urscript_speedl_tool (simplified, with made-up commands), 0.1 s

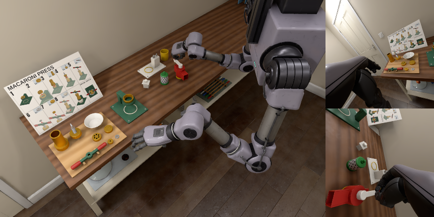R 75 884 1194, 15 88 45, -98 5 21, 0, tips 16 42 122, 21 55 124, 5 57 123, -11 40 64, -27 38 58. L -75 772 503, -27 96 11, 96 28 -7, 96, tips 15 12 123, 26 -105 124, 5 -106 125, -16 -106 122, -40 -102 103. Base. Camera 1854, -2 75 66, 100 3 0

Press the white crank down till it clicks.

right: speedl(in_tool([-0.002, -0.023, -0.003, -0.30, 0.34, -0.37]), a=5)
right: rq_move(228)
right: set_thumb([0.000, 0.000, 0.000])
right: set_index([0.000, 0.000, 0.000])
right: set_middle([0.000, 0.000, 0.000])
right: set_ring([0.000, 0.000, 0.000])
right: set_little([0.000, 0.000, 0.000])
left: speedl(in_tool([0.000, 0.000, 0.000, 0.00, 0.00, 0.00]), a=5)
left: rq_move(0)
left: set_thumb([0.000, 0.000, 0.000])
left: set_index([0.000, 0.000, 0.000])
left: set_middle([0.000, 0.000, 0.000])
left: set_ring([0.000, 0.000, 0.000])
left: set_little([0.000, 0.000, 0.000])
set_base([0.000, 0.000, 0.00])
